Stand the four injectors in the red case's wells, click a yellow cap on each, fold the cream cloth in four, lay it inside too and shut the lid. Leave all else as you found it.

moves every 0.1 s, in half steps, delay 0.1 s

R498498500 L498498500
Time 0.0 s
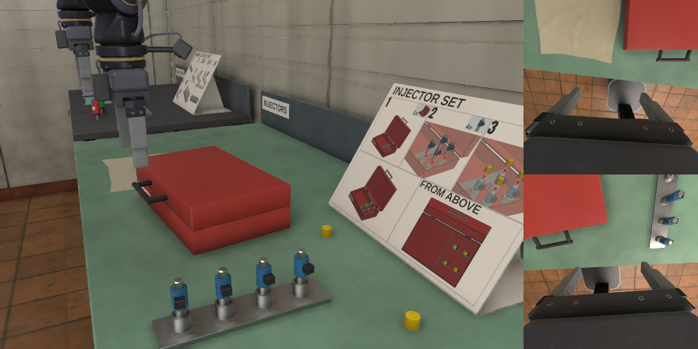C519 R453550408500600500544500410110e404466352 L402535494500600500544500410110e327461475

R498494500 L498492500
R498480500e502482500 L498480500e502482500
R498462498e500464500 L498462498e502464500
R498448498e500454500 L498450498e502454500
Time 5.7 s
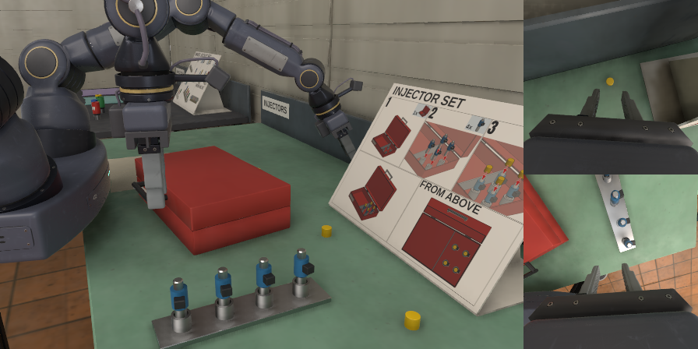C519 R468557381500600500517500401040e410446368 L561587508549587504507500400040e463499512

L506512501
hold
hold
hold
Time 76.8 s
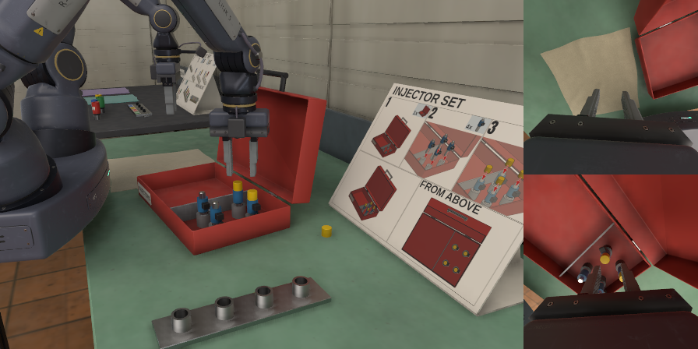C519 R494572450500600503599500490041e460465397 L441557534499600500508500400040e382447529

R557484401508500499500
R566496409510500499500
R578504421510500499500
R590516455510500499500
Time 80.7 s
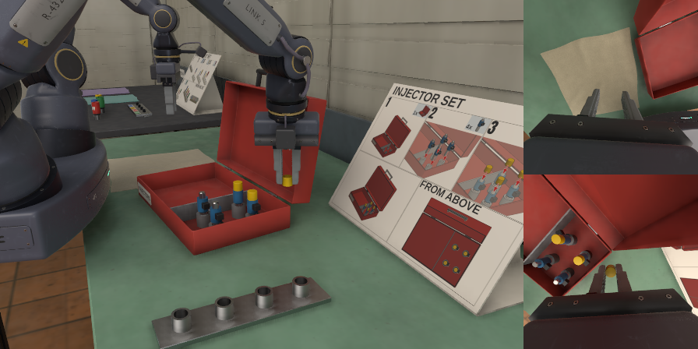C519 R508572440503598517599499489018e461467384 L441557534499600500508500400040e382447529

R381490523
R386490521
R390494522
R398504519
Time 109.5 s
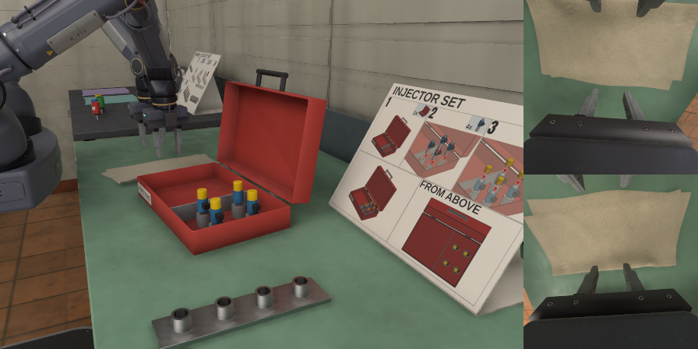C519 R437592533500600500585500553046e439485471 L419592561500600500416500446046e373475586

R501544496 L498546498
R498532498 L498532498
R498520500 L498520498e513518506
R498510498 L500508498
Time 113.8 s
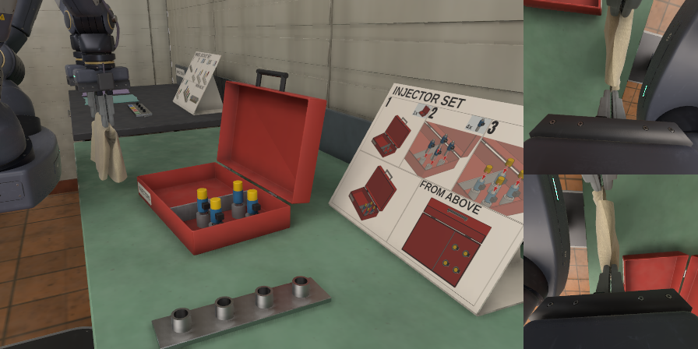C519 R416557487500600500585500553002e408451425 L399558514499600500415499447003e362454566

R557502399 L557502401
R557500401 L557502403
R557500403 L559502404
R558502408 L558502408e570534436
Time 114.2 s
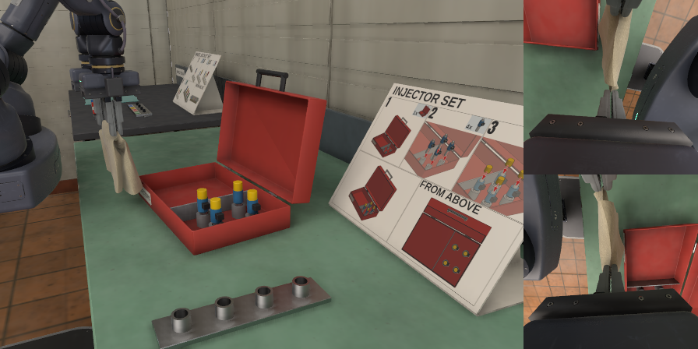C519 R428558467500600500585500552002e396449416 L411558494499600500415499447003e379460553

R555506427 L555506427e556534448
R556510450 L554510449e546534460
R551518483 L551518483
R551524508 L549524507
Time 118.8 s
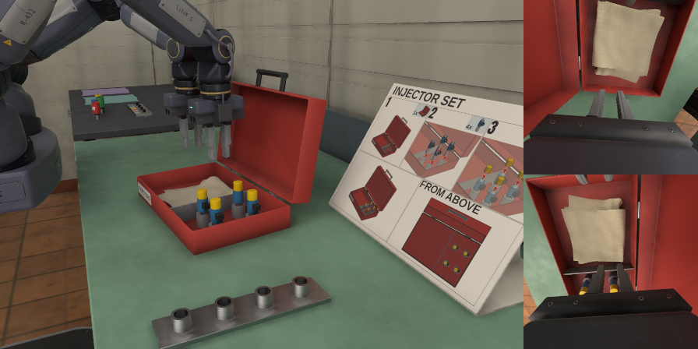C519 R477564475503600501585497552023e430468422 L452569507500600500415500447030e397479555

R528396514507498491500 L422486579
R530394517508498489500 L422488579
R530394515508500489500 L420488579
R532394515506500489500 L418486579
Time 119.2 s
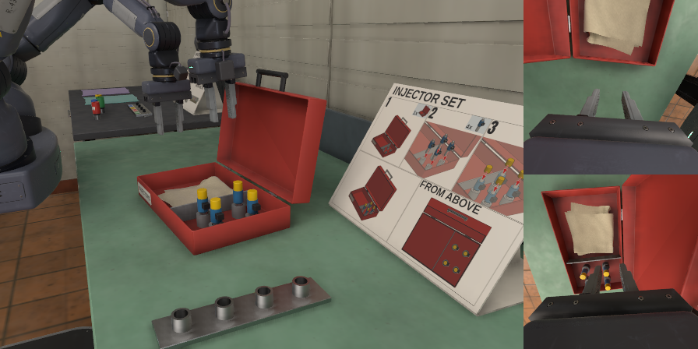C519 R482545477510599506585489552032e423462421 L438567521500600500415500447041e383470568

R538400520506500489500 L420486579
R545408525506500489500 L422488579
R559432535505500491500 L424488580
R572458545 L422488577500500500500
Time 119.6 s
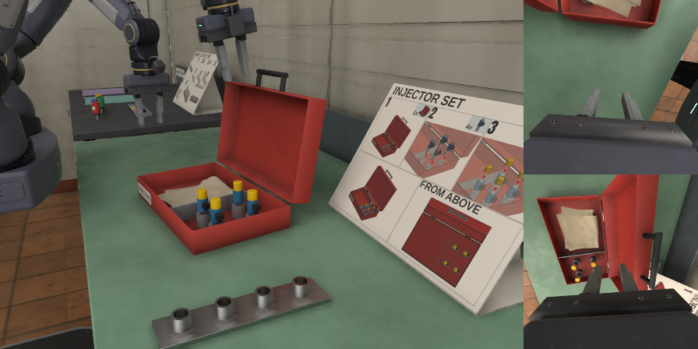C519 R493524483518598510583480551032e424462425 L420564540500600500415500447041e366462576

R574482545 L422486577e407472527
R563494540 L422486579e404474518
R535500523 L420486579
R511500508 L420488577
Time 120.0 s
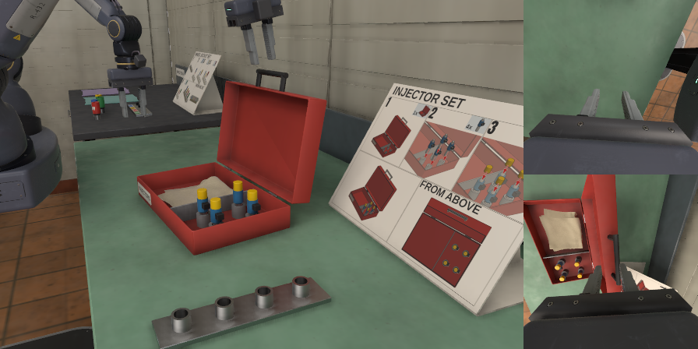C519 R506522491517598510583480552032e434469436 L404561556501600500415500447041e345456580

L420486575
L422486577
L424488578
L424488576
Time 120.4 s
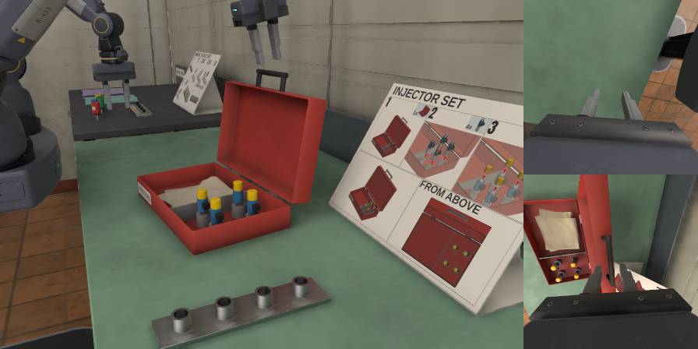C519 R506522491518598511583479551032e434469436 L391559570501600500415500447041e328450573

L427488572
L436490561
L460494537
L484496514
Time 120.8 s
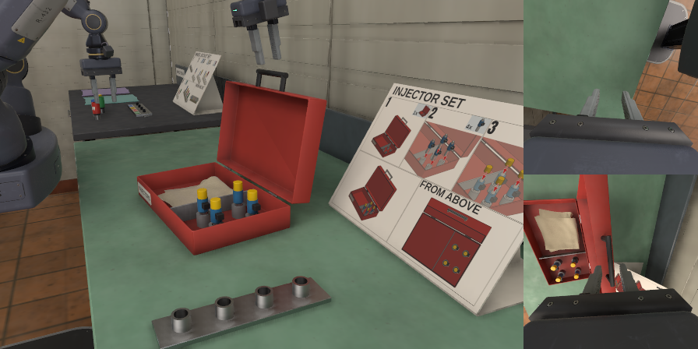C519 R506522491518598511583479551032e434469436 L376557584501600499415500447041e320447565

hold
hold
hold
hold
R498498498 L501498496
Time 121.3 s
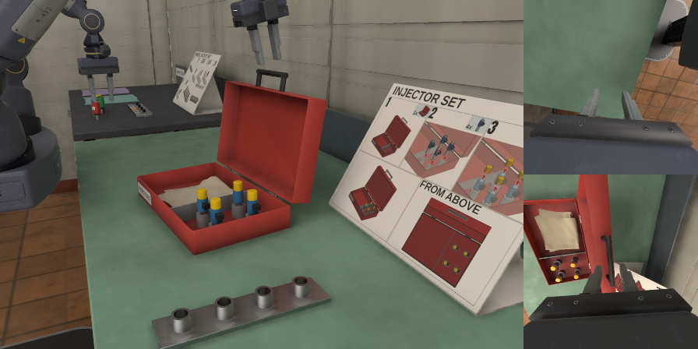C519 R506522491518598511583479551032e434469436 L376557585500600500415500447041e320447565

hold
hold
R498498498
hold
hold
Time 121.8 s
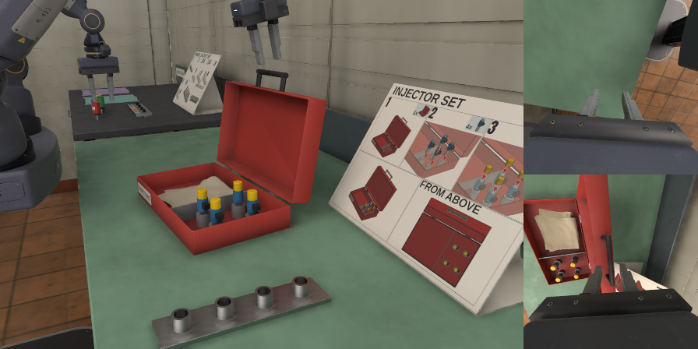C519 R506522491518598511583479551032e434469436 L376557584500600500415500447041e320447565

R502518500
R506538503502500500500
R508552503
R506548503
R502530502
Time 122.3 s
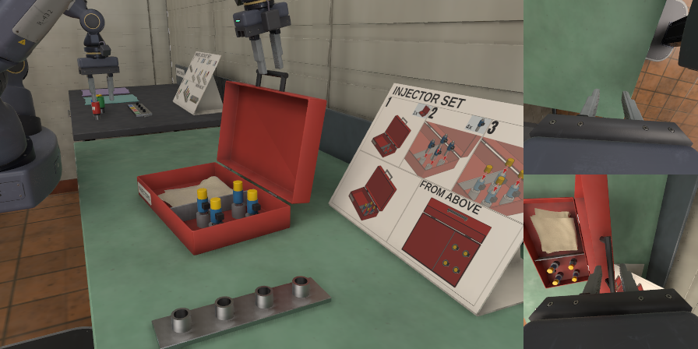C519 R507531491518598511583479551032e436472435 L377557584500600500415500447041e320447565

hold
hold
R498498500500500500477
hold
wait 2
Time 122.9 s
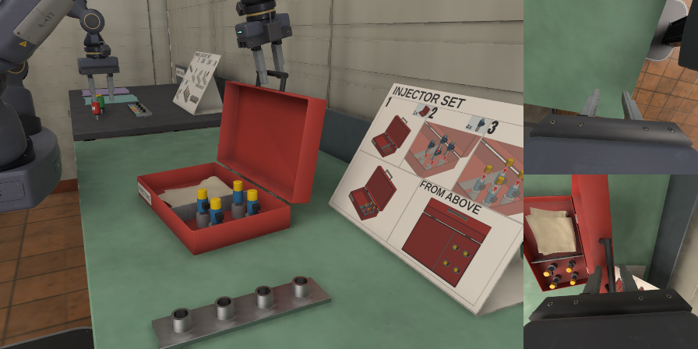C519 R508532492518598511583479551032e436472435 L376557584500600500415500447041e320447565

hold
hold
hold
hold
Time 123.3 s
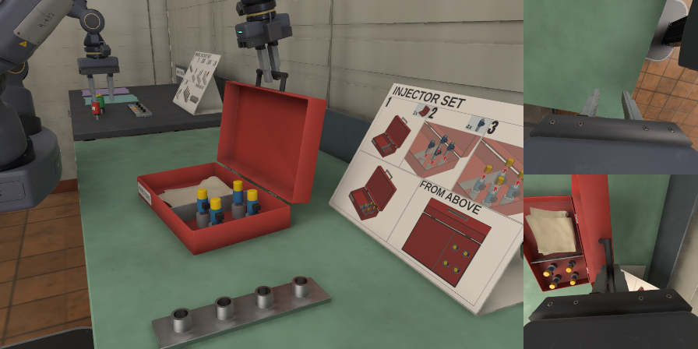C519 R508532492518598511583479551012e436472435 L376557584500600500415500447041e320447565

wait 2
R487494492
R476492484498502502500
R459488474
R448488468497500504500
R433490458e458466453
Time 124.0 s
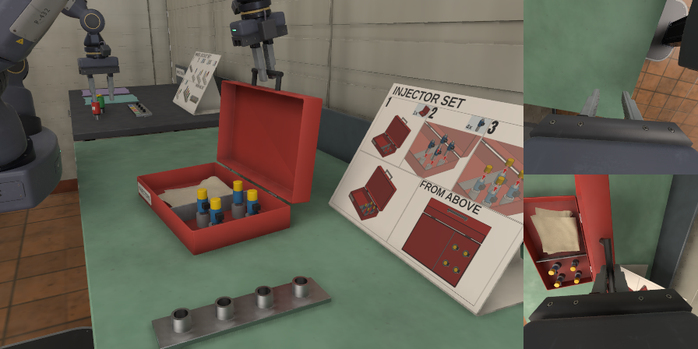C519 R501530488517598510584480551012e431468431 L376557584500600500415500447041e320447565

R420494452497500506500e449464448
R407502444497500506500
R404512439497500508500
R402524439495500507500
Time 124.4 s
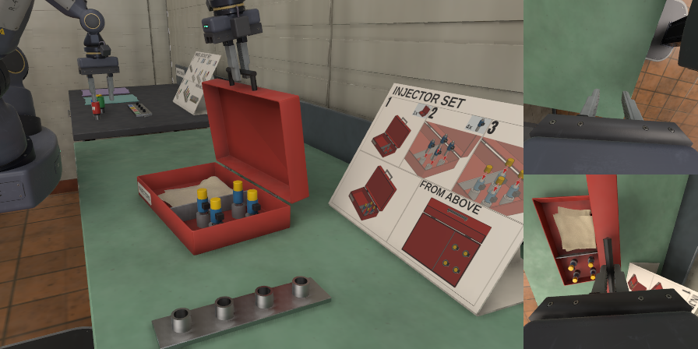C519 R486530479514599509584483551012e419459420 L376557584500600500415500447041e320447565

R404534439
R406546442495500505500
R411554444495500507500
R417564449497500508500
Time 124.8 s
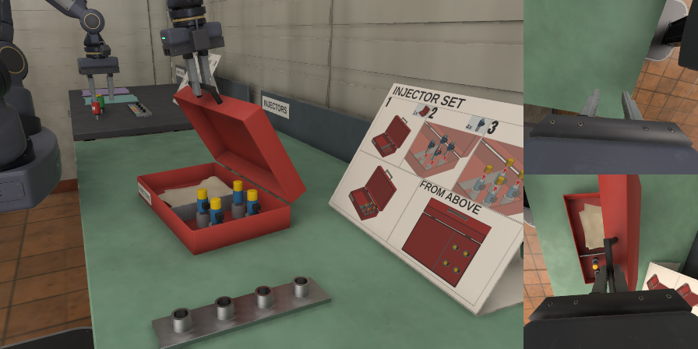C519 R465540465510599506585489552012e404452415 L376557584500600500415500447041e320447565

R422572452497500506500
R430582455497500506500
R439584461495500507500
R448586468
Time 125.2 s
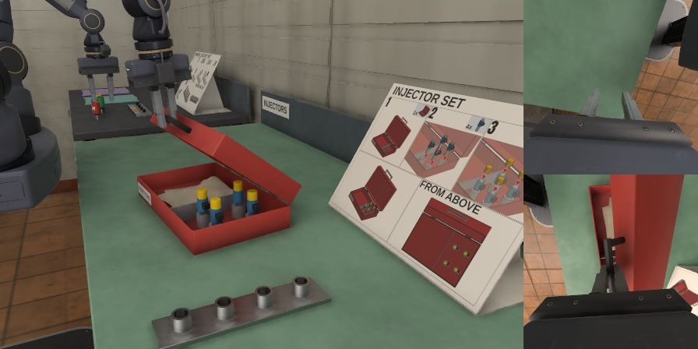C519 R450557456506600504585493552012e400451413 L376557584500600500415500447041e320447565

R457582473497500506500 L500500498
R469574479497500506500
R476566484
R483556489497500504500
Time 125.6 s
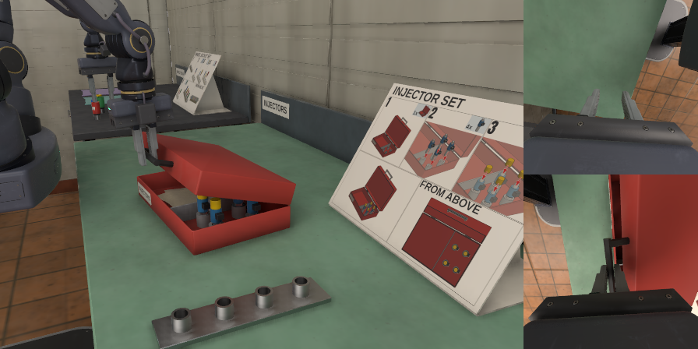C519 R444571453503600502585497552012e408455413 L377557584500600500415500447041e320447565

R487544492e539524496
R491534495
R495526495500500502500
R494518497
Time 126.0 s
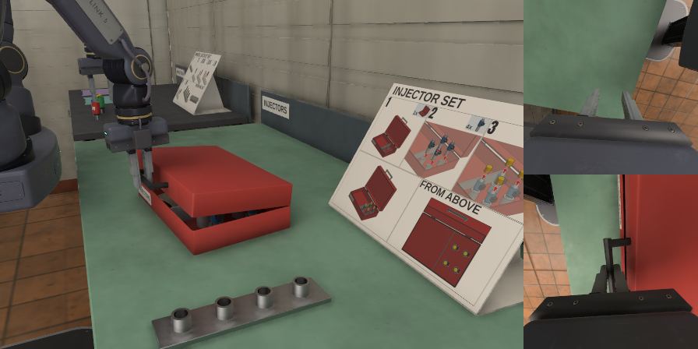C519 R441581451502600501585498552012e415459412 L377557584500600500415500447041e320447565

R496512497498500502500
R498510498
R498506498
R498504498
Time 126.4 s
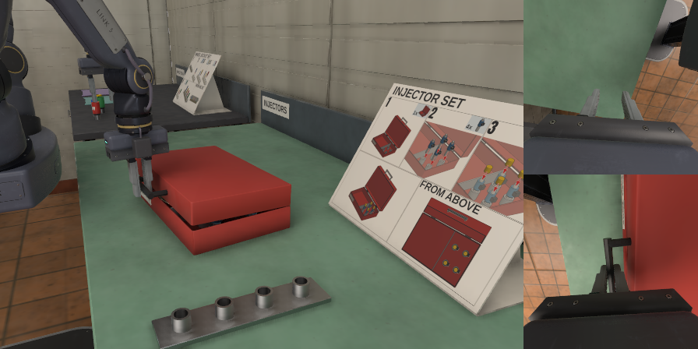C519 R441584451500600500585500552012e417461413 L377557584500600500415500447041e320447565

R498504498
R498506498
R498504498
R498504500
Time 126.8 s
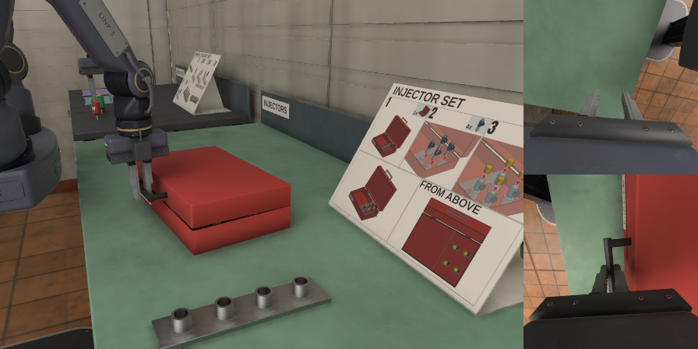C519 R441585451500600500585500552012e418462413 L377557584500600500415500447041e320447565

R498502500
R498502500
R498502500500500500520
hold
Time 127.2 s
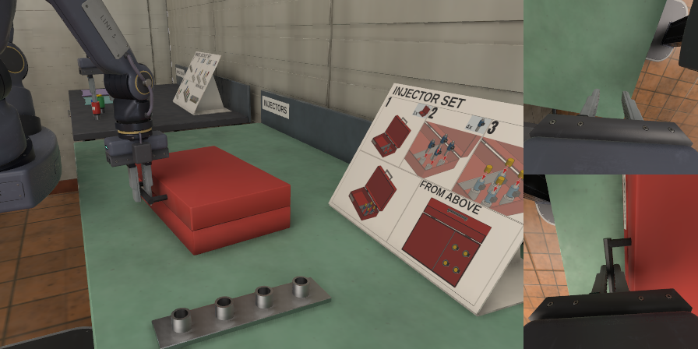C519 R441586451500600500585500552012e419462413 L377557584500600500415500447041e320447565

hold
hold
hold
hold
